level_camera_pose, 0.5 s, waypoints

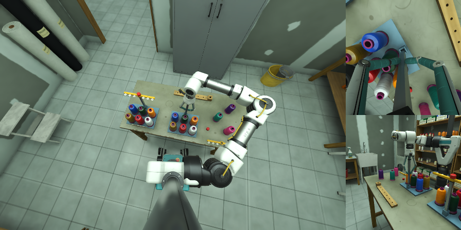R 108 870 390, 0 100 0, 95 0 31, 11, tips 0 -13 198, 9 5 198, -11 6 199. Base. Camera 1033, 0 93 36, 100 0 0
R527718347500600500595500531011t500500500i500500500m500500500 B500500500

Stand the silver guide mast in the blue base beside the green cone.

R527725348500600500595500531000t500509497i492495497m511489495
